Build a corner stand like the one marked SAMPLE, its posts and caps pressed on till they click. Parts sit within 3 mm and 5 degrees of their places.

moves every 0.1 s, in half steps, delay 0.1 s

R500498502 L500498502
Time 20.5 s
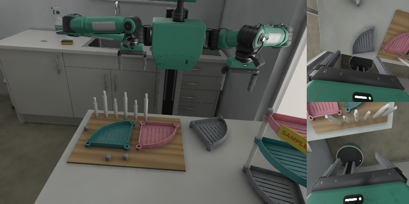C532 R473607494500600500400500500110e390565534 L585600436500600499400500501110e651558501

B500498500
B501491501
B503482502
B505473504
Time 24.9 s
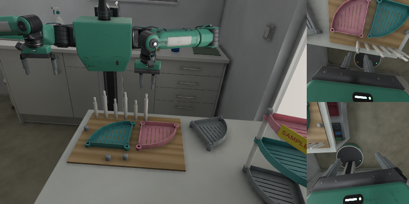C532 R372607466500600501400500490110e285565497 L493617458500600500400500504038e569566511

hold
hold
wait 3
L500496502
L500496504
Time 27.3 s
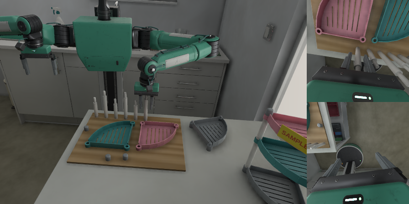C532 R372607466500600501400500490110e285565497 L493642457500600499400500504019e570576510

hold
hold
hold
L500480502
L504462502498498500500
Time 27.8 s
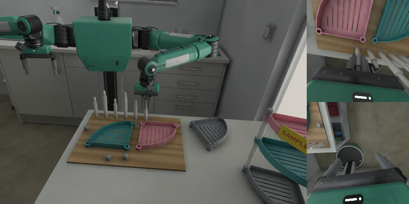C532 R372607466500600501400500490110e285565497 L493642457500600499400500504017e570576510

L528452504498490500500
L559452506500480500500
L584458504502470500500
L599466506502466500500e536498566
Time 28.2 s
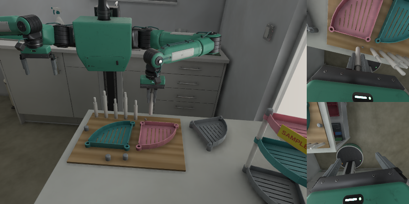C532 R372607466500600501400500490110e285565497 L504631458500600498400500490017e575574519

L603472507500464500500e535498570
L603476505500462500500e530506566
L603480505500462500500e526506564
L603484505500464498500
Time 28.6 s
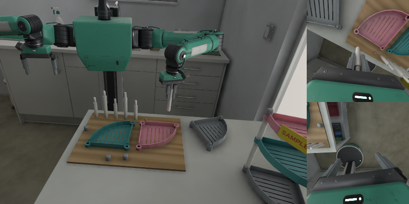C532 R372607466500600501400500490110e285565497 L524626459499600499406499466017e581574531

L603484507500464498500
L603486507500462500500
L603490505500462500500
L603492505500464498500
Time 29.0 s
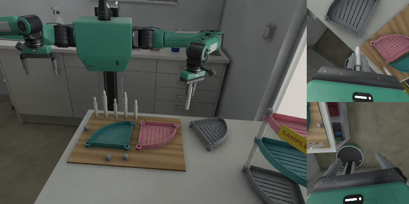C532 R372607466500600501400500490110e285565497 L550623460499600499421499438017e586578547

L603494505500464498500
L603496505500462500500
L603500507500462500500
L601506507500464498500e501498518
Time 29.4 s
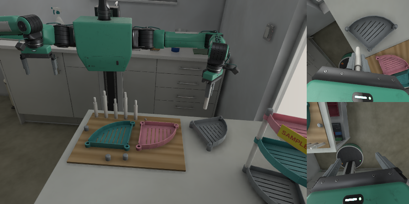C532 R372607466500600501400500490110e285565497 L573623462499600499442499418017e587580554

L593514506500466498500
L580520505500470498500
L548530505500482498500
L520534503500492498500
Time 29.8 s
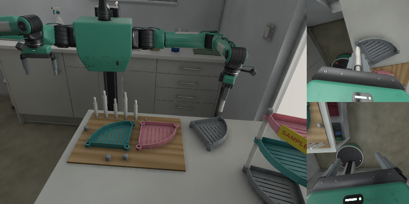C532 R372607466500600501400500490110e285565497 L590628463500600499461499408017e588581556

L502520502
hold
hold
hold
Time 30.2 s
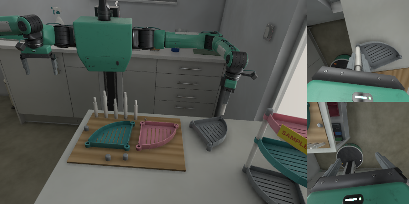C532 R372607466500600501400500490110e285565497 L591631463500600499461499408017e588581556

hold
hold
hold
L496496500
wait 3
L500506504
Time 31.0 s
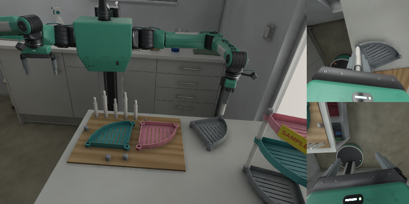C532 R372607466500600501400500490110e285565497 L590631462500600499461499408017e588581556

L500514504
L500514504
L498512502
L498512502
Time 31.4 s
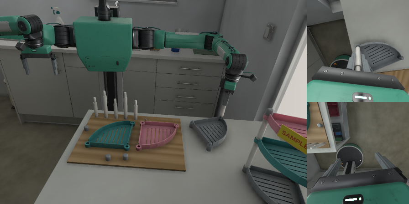C532 R372607466500600501400500490110e285565497 L591634463500600499461499408017e588582556

L498510502
L498504502
hold
hold
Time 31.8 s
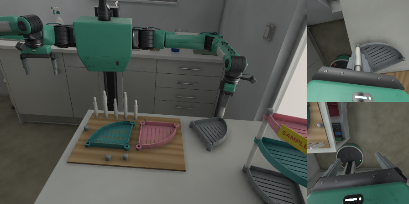C532 R372607466500600501400500490110e285565497 L591636463500600499461499408017e588582556

L498508502
L498518502
L498522502
L498532502
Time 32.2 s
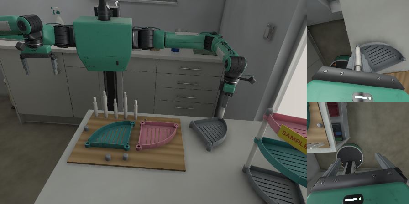C532 R371607467500600500400501490110e285565497 L591637463501600499461499408017e588582556

L500534502
L500530502
L500520502500500502500
L500506504
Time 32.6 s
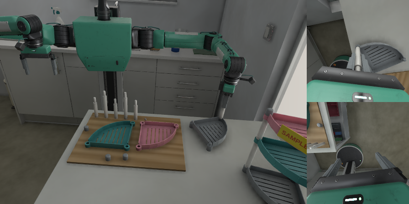C532 R371607466501600501400501490110e285566497 L591637463501600499461499408017e588582556

L500494504
L498486502
L498484502
hold
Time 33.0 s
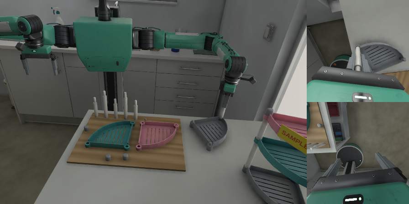C532 R372607466500600501400500490110e285565497 L591636462500600499461499408017e588582556

hold
hold
L498502502
L498506502
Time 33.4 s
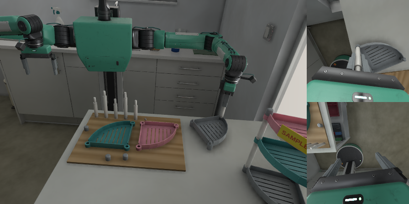C532 R372607466500600501400500490110e285565497 L591636463500600499461499408017e588582557

L498506502
L498504502500500500521
hold
L498500502
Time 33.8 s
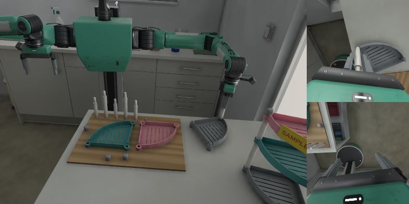C532 R372607466500600501400500490110e285565497 L591638463500600499461500408038e588583556

hold
hold
hold
L496476502
L496450502
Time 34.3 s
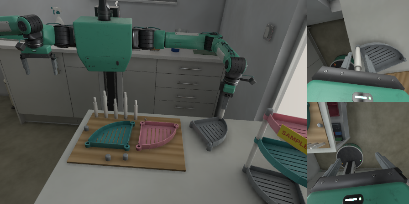C532 R372607466500600501400500490110e285565497 L591637463500600499461499408038e588583557

L488428501498502500500
L476422502500506500500
L448428499500512500500e497480486
L420442499500518500500
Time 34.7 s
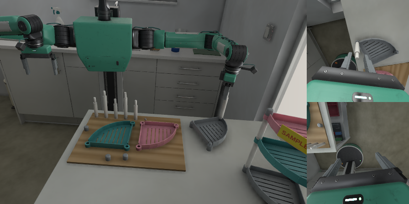C532 R372607466500600501400500490110e285565497 L585621463500600499457499410038e588580556

L404454500500522500500
L400464501500524500500
L398472501502524500500
L394478501500524500500
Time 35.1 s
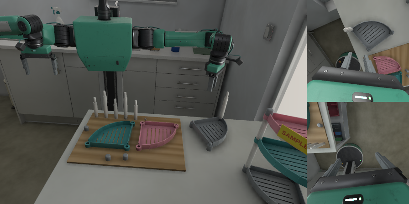C532 R372607466500600501400500490110e285565497 L567613462500600499444499417038e587578553

L394482501500524500500e489478461
L394484501500524502500
L394486501500526502500
L394488501500526500500
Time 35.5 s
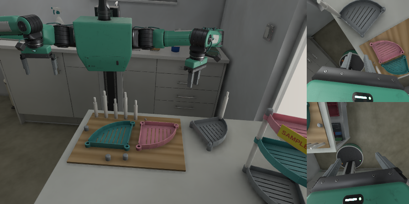C532 R372607466500600501400500490110e285565497 L541609462500600499428499431038e585573542

L396490501500524500500
L396492501500524502500e474474440
L394494501500526502500e470472436
L394494501500526500500e465474432
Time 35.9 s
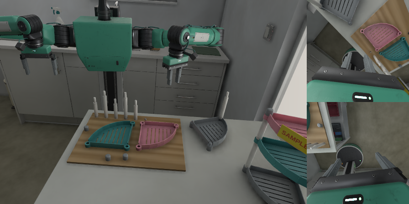C532 R372607466500600501400500490110e285565497 L518608461500600499416500446038e580568530

L394496501500524500500e459474429
L394496499500524502500
L394498501500526502500
L396502503500526500500
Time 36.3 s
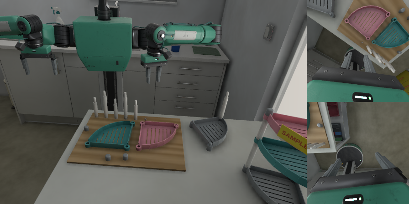C532 R372607466500600501400500490110e285565497 L494608461500600499407500463038e570563514

L396502501498524500500
L394502501498524502500e435482430
L396506501500524502500e429482432
L398508501500524500500
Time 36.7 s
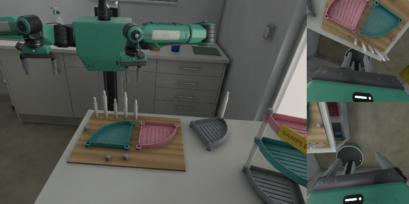C532 R372607466500600501400500490110e285565497 L474608460500600499402500479038e560560502

L396512501500524500500
L398514501498524502500
L408520502498524502500
L424526501500520500500e433506458
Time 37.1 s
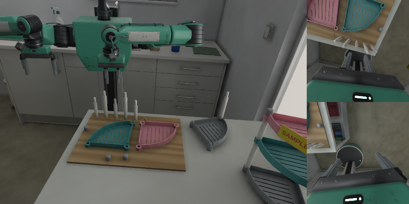C532 R371607466500600501400500490110e285565497 L449612460500600498400500499038e539559485

L454532501500512500500e456508473
L482532503
L498520504
hold
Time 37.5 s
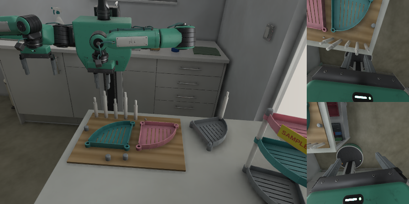C532 R371607466500600501400500490110e285565497 L442619460500600499400500505038e533561481

hold
hold
hold
hold
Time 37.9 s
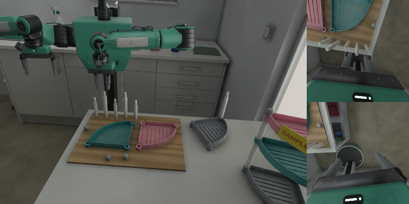C532 R371607466500600501400501490110e285565497 L442619460500600499400500505038e533561481

L504498502
L506500502
hold
hold
L502498504
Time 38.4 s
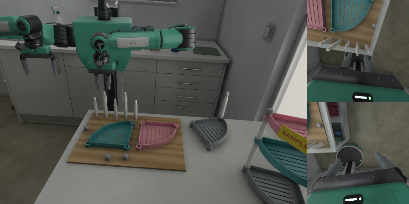C532 R371607466500600501400501490110e285565497 L443619460500600499400500505038e533561481

hold
L502506502
L502524502
L502546504
L502566504
L502574504
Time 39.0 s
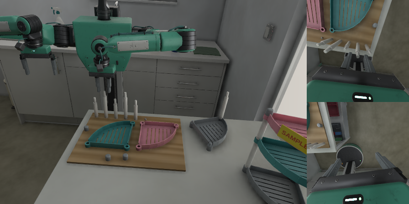C532 R371607466500600501400501490110e285565497 L443626460500600499400500505038e534566480

L502568504
L502556502e498526494
L500536502
L502520502
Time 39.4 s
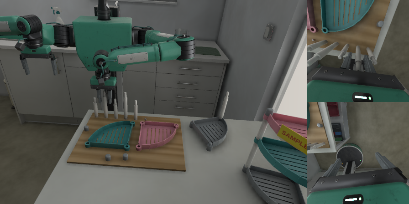C532 R371607466500600501400500490110e285565497 L443640460500600499400500505038e533572478

hold
L502500502
L500498502500500502462
hold
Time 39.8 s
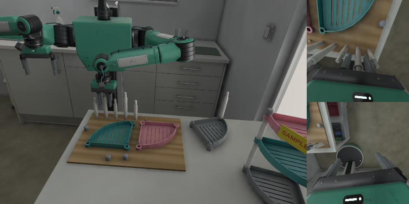C532 R371607466500600501400500490110e285565497 L443642460500600499400500505038e533573478

hold
hold
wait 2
L502478502
L504456502
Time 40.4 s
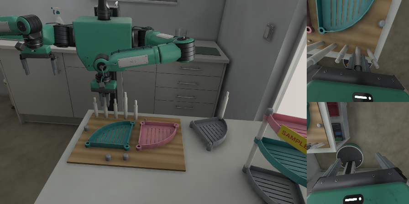C532 R371607466500600501400501490110e285565497 L443642460499600499400499505017e534572479

L512442495
L525440484
L543446459
L562460438e532486522
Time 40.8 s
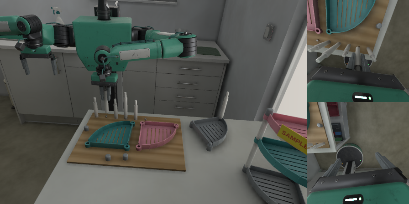C532 R371607466500600501400501490110e285565497 L447630457499600499400499505017e538567482

L567470425
L569476421498502498500
L569482421498504498500
L569486421498504500500
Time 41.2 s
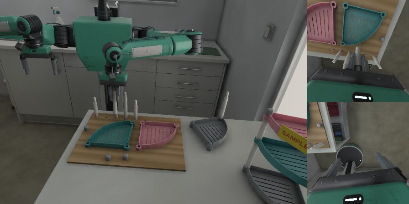C532 R372607466500600501400500490110e285565497 L462624440500600499400500506017e544567486

L571488423498506500500e510504505
L575490425500506500500e508500505
L578490433500506500500
L584492438498508498500
